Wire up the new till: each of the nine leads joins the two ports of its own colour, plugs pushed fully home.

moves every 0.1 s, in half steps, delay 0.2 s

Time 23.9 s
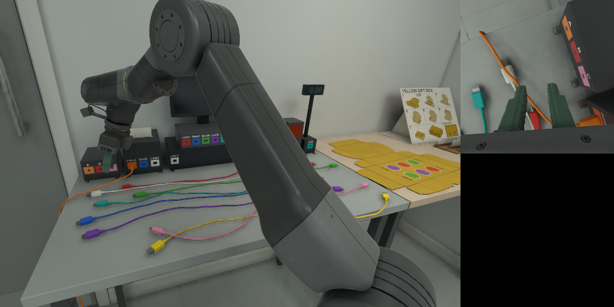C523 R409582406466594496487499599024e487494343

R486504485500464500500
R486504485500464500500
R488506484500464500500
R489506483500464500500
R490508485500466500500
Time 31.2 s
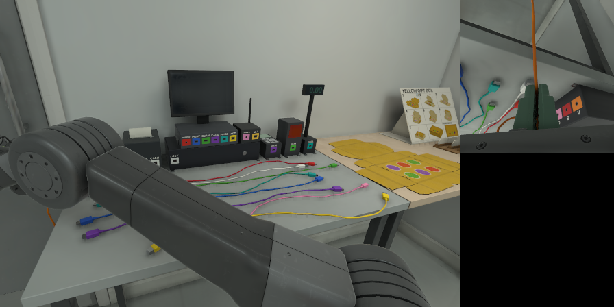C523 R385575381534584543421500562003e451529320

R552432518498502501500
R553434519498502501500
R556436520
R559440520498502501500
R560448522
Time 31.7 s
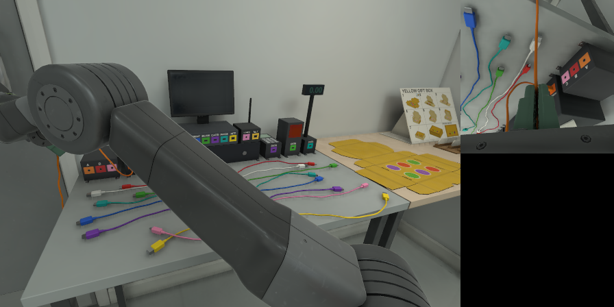C523 R397558385534585542422500563003e460513322

R563458522
R563468522500502500500
R563474522
R563482522498502501500
R564488521
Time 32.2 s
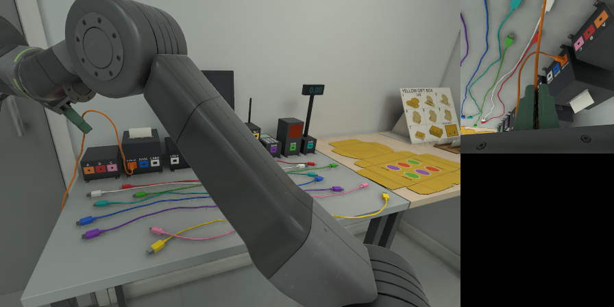C523 R413545391534585540423500564003e473497323

R563490522
R563492522500502500500
R566494522
R566496522498502501500
R564498521
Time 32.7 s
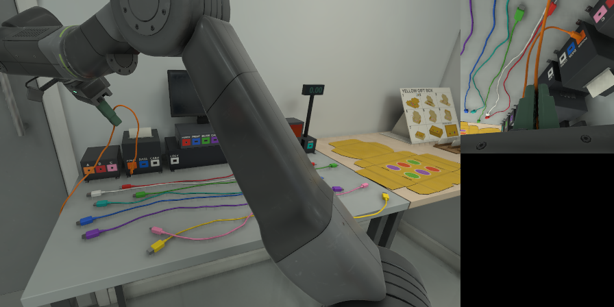C523 R431542398534586539424500565003e488485324

R562504520
R556508520500502500500
R552512518
R551514516
R548516516500502503500
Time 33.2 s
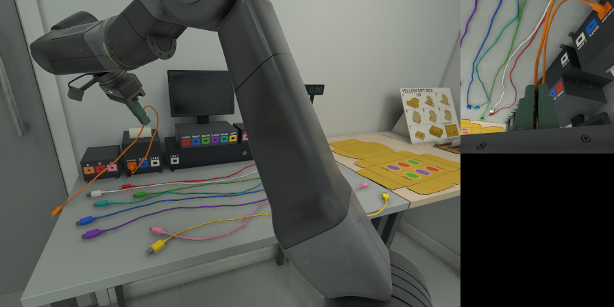C523 R447544404534586538425500566003e498479325

R548520516
R548524516
R545524515
R545524515
R544526514498502501500
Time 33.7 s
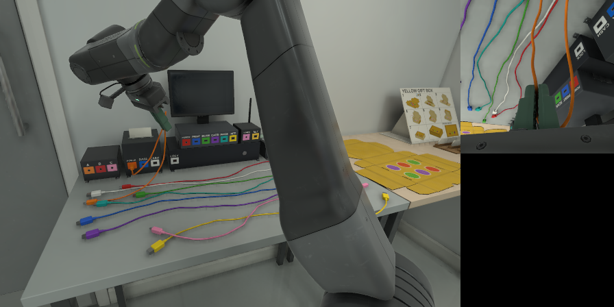C523 R460550409533587537426500567003e504476326

R541530514
R538536513
R537538512
R534544511500502500500
R530550509498502501500
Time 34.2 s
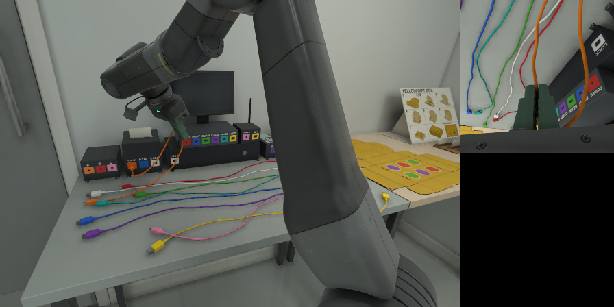C523 R469558413533587536426500567003e507475328

R526554507
R522556506
R517558505500502500500
R514558505498502501500
R514558505
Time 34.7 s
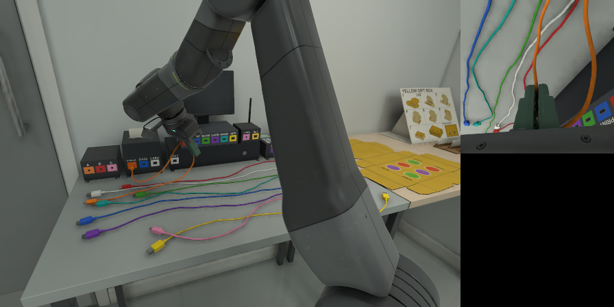C523 R477572415533588535427500568003e507477332

R515558503
R512550503
R511538501501502502500
R507520499
R504504499
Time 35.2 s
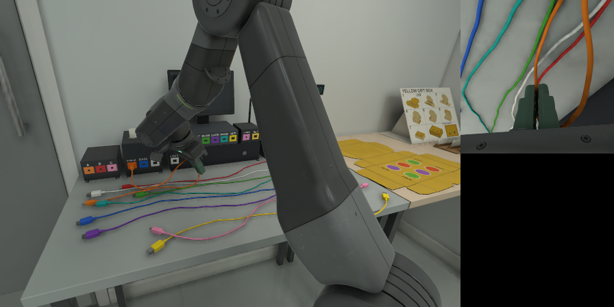C523 R480589417533588534428500569003e503482338

hold
hold
R502498499498500501525
hold
R502498499500500500500
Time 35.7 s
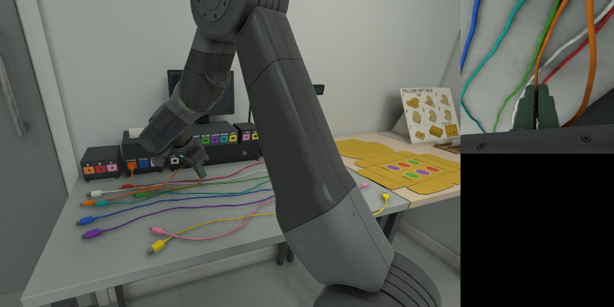C523 R481590417533588534428500570003e503482339

hold
hold
hold
hold
hold
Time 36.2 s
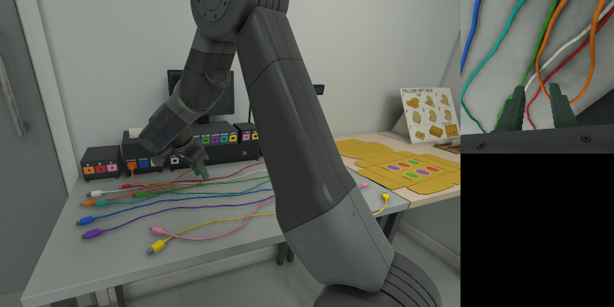C523 R481590417533588534428500570028e503482339

hold
hold
hold
R502484499501502502500
R502470499501506504500
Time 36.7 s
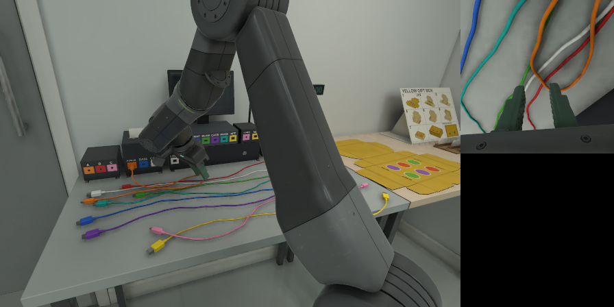C523 R481590417533588534428500570028e503482339

R500462497502516509500
R502466499501528514500
R510472503502532519500
R519478505502532519500
R526486507502534519500
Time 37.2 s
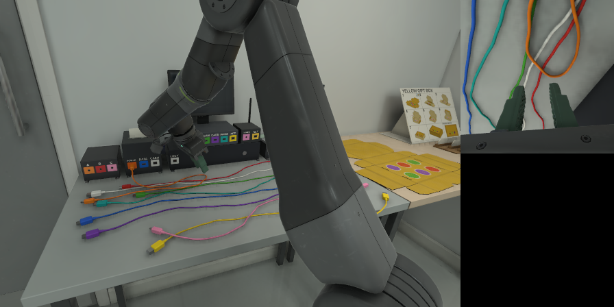C523 R481583417530591530440494580028e506479337

R530496509502534519500
R530500509504532518500
R530500509504532518500
R531500511501532517500
R530500512501532517500
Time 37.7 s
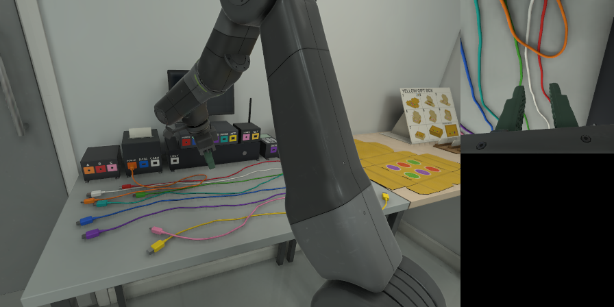C523 R489581420521595524472482594028e513477338

R530500512502534519500
R531500511502534519500
R531500511504532518500
R530500512504532518500
R530498512502532519500
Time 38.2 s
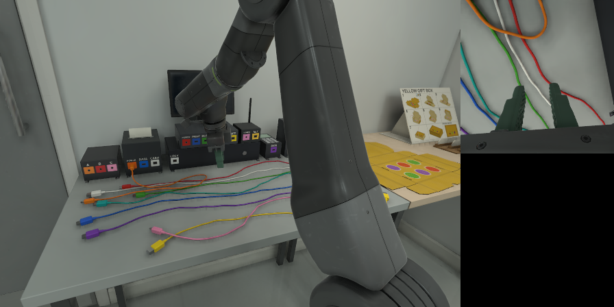C523 R496582423513597520503479598028e518476339

R530498512502532519500
R530500512504534518500
R530500512504534518500
R528498513502532519500
R528498513502532519500
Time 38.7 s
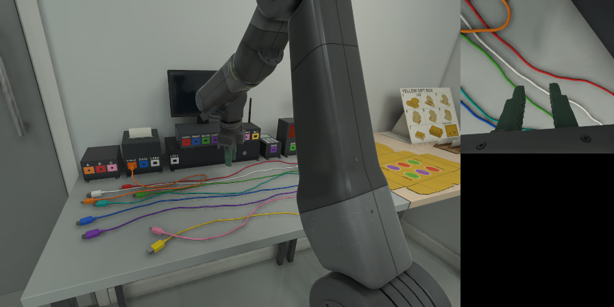C523 R504582427501598521539480590028e524475340

R530498512504532518500
R530500512504532518500
R530500512502532519500
R531500514501532517500
R530498512501532517500
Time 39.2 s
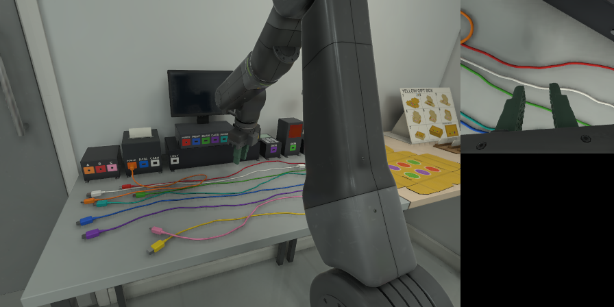C523 R511582431492597524565487575028e529474341

R528498513504534518500
R531498514502534516500
R531498514503534513500
R534500514502536506500
R535500513501536502500
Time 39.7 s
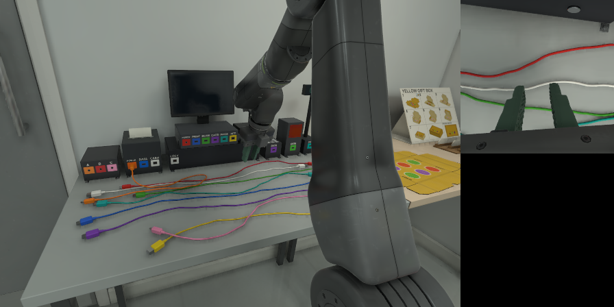C523 R520582435485594529586498551028e534473342

R537500514500536500500
R537498514500538500500
R537498514502538499500
R537498512502538499500
R537500512500538500500
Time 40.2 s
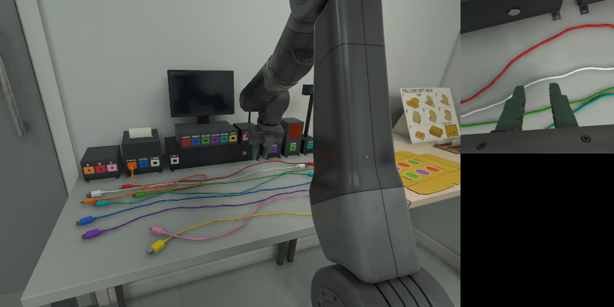C523 R529582439494594533598500518028e535474344

R535500513500538500500
R535500513502536499500
R537498512502536499500
R537498512500538500500
R537500512500538500500
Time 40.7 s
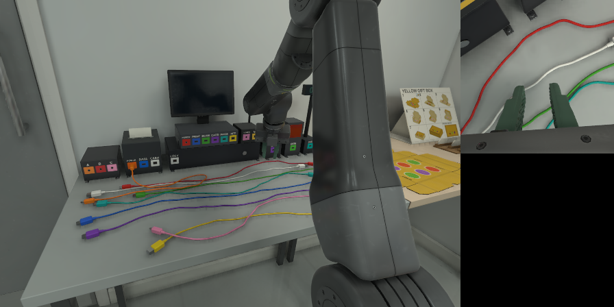C523 R540582444508594534598499479028e536476347

R537500512500538500500
R536500510500538500500
R534498511502538499500
R536498510502536499500
R536500510500536500500
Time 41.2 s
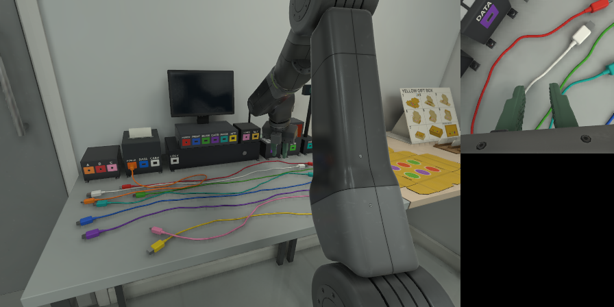C523 R549583447518594529586500449028e537478351

R536500510500538500500
R534500511502538499500
R536500510502538499500
R536498510500538500500
R535502508500536500500
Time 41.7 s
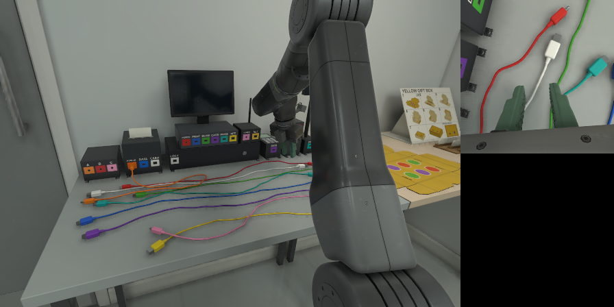C523 R559583450527594522563500422028e539482357

R532504508500536500500
R532508508500536500500
R526508507502532499500
R521508504502526499500
R511504501500514500500
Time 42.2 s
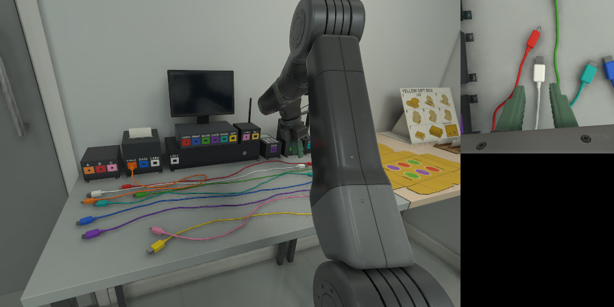C523 R568585453533594511533500406028e541487364

R504502499500504500500
hold
hold
hold
hold
R498498497
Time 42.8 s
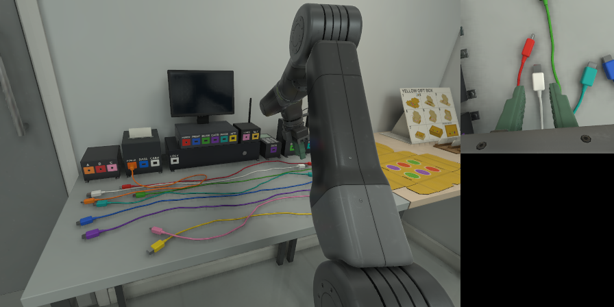C523 R570586454534594508524500403028e542489367

R496498498
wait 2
R500498497
hold
R503504498
R507514499501502502500
R512526499
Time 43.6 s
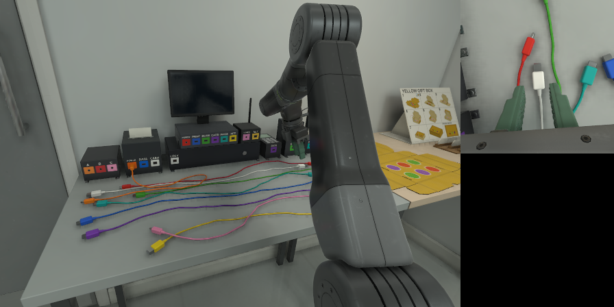C523 R570586454534594508524500403028e542489367

R513536497
R509536498
R504530499
R500520497
hold
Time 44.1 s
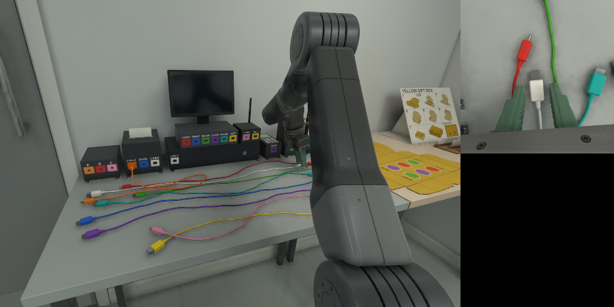C523 R573595454533594508523501403028e543492371

R499500498
hold
R499498498500500500472
hold
hold
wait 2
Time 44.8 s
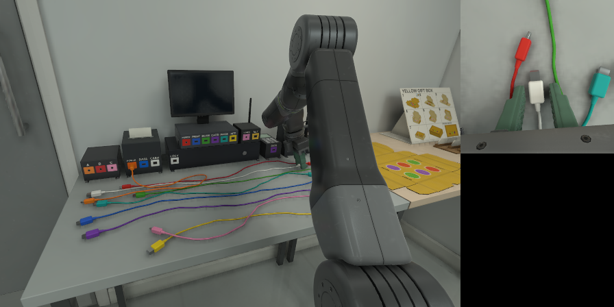C523 R573596454533594508523500403028e543493371

hold
hold
hold
R499484498
R493466498500496500500
R478444492500488500500
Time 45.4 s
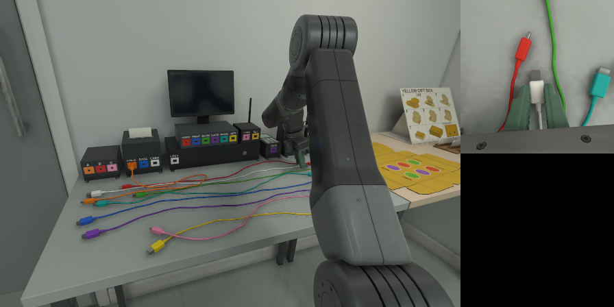C523 R573596454533594508523500403016e543493371

R462430487500478500500
R451418483500470500500
R447412481500468500500
R444410480500468500500
R442412482500466500500
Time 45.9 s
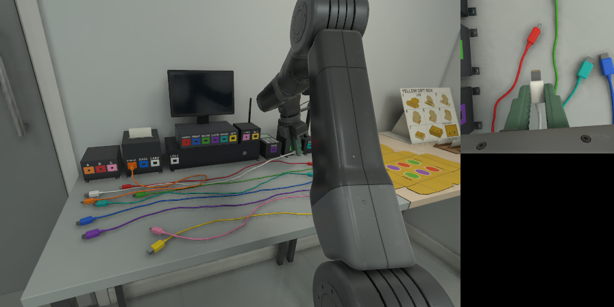C523 R564579451531594514541501409016e541485362

R437416481500466500500
R429424477502466499500
R419436472502466499500
R413450469500468500500
R406464467500468500500
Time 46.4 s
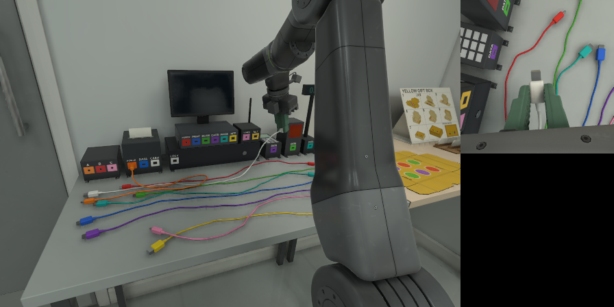C523 R546557446526593524567501426016e537475346

R402476465501466502500
R399488465501466502500
R399496465500466500500
R399502465500466500500
R399504465500468500500
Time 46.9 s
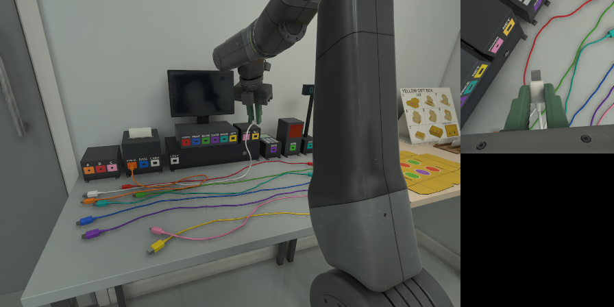C523 R520550437517593532587501451016e532470333

R400514466501468502500
R401526471501466502500
R406538474500466500500
R410550479500466500500
R415562483500466500500
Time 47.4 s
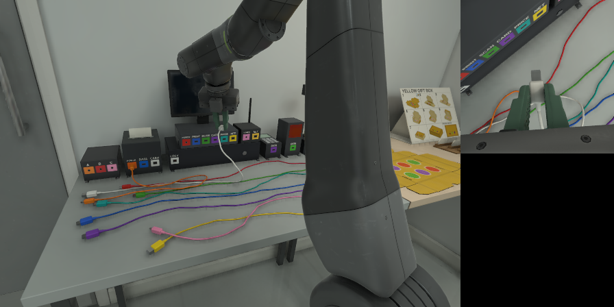C523 R492554429507593536598501480016e525470329

R420570486501466502500
R425572488501466502500
R427572488500466500500
R430572489500468500500
R435566492501470502500
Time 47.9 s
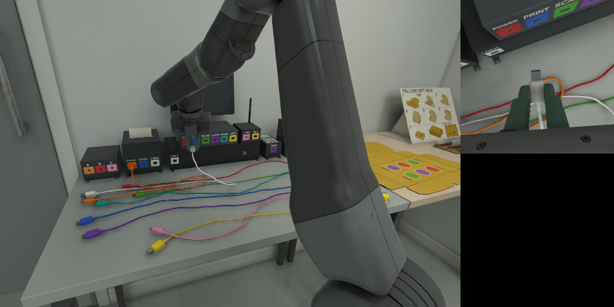C523 R470572425496593537599500512016e515474333

R456554502501476502500
R477540513500484500500
R489522519498492501500
R495506519
R497498512
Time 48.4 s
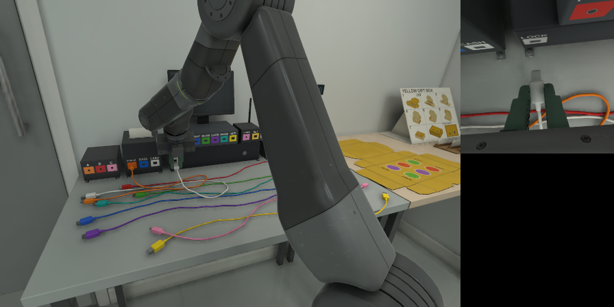C523 R457588426488593535594500533016e505481340

hold
hold
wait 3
R504498499
hold
hold
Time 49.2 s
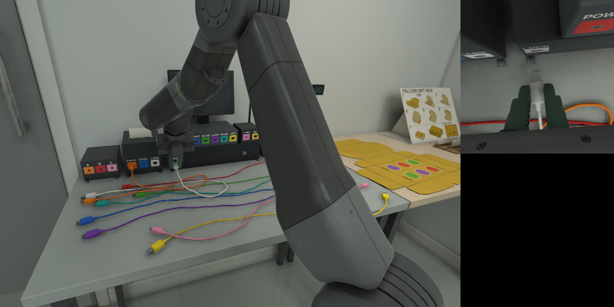C523 R456588428487593535594500534016e504483342

hold
R499498511502498499500
R497500522
R496500524
R494498522
R494498522501500502500
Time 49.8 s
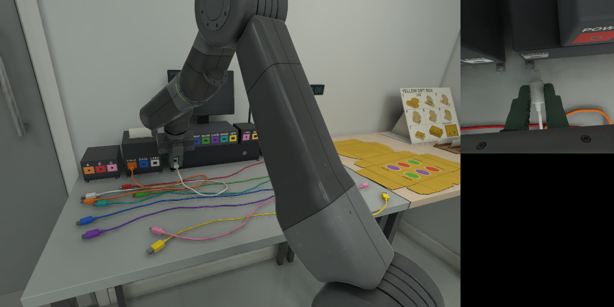C523 R456588431488593535594500535016e503484344

R493498521
R493496521
R491496527
R489496529
R487496535
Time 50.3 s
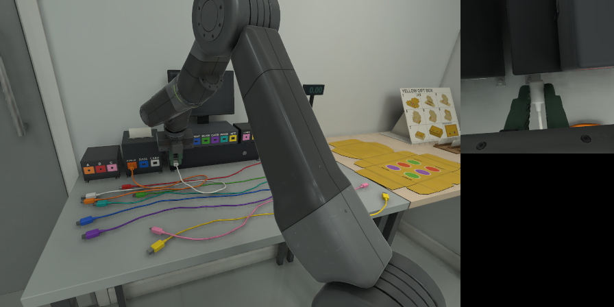C523 R454588436488593533594500534016e501488348

R487498535
R491498525
R496498511507500502500
R500498497504500502500
R503498495
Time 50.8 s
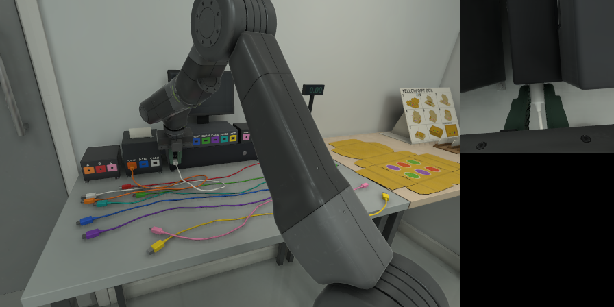C523 R454588437488594532594500535016e501489349

hold
hold
R503496498500502500510
R503496498500502500507
hold
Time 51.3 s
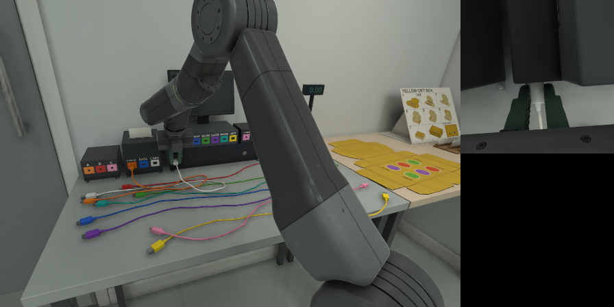C523 R454588437488594533594500535016e501488348

hold
R500498497
hold
hold
hold
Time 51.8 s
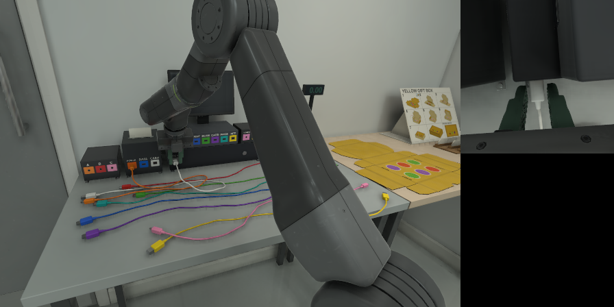C523 R454588436488594533594500534023e501487348

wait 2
R504484492500498500500
R506470485500494500500
R509462475501484502500
R507462467500472500500
R493468462500464500500
R476478460500462500500
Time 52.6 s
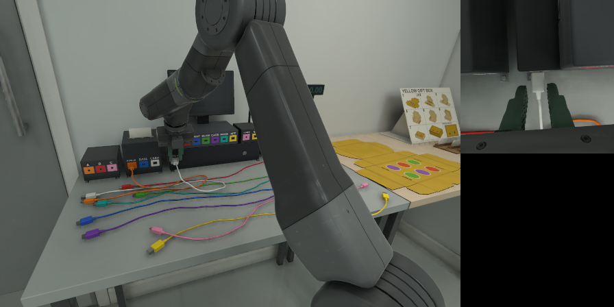C523 R455583434486593533592500540023e504484344

R463490463499464498500
R457496465499464498500
R454500467500464500500
R453500469500464500500
R454500467500464500500
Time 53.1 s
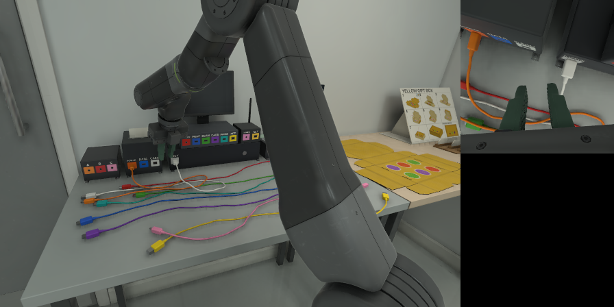C523 R448578424477594526573499568023e506481339

R454500467498464501500
R454498467498464501500
R456500466500464500500
R456500466500464500500
R456500466500464500500
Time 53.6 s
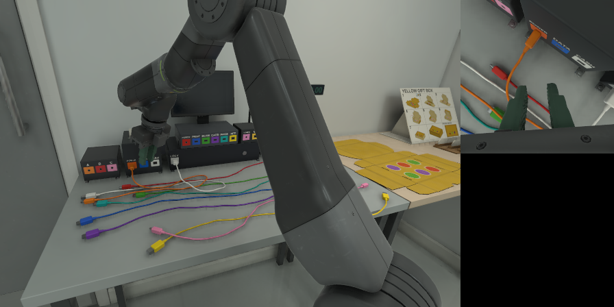C523 R435579415469594516546500589023e502482338

R454500467500464500500
R456502466500464500500
R457506468498464501500
R457508468498464501500
R458510466500464500500
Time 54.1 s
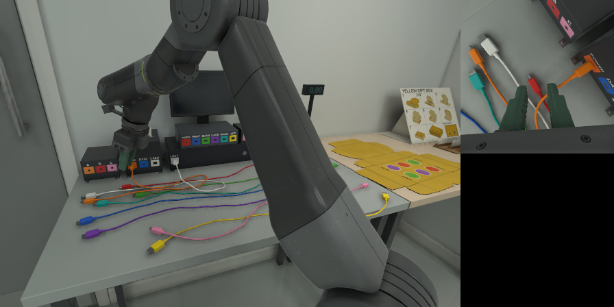C523 R422580406466594505513499599023e496485338

R460512468500464500500
R460514468500464500500
R463518468500466500500
R472516474500472500500
R480512480500480500500
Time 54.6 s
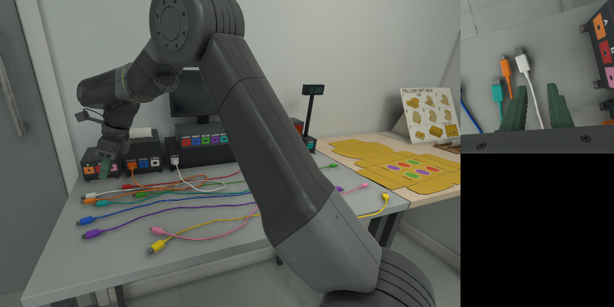C523 R410583398467594493479500598023e488491339

R491506489500488500500
hold
hold
hold
hold
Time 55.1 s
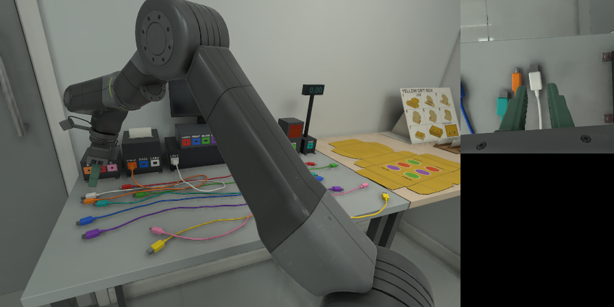C523 R405586394469594488463500593023e484495340

R498508497498502501500
R495520494
R493532495500504500500
R495536494
R496532495
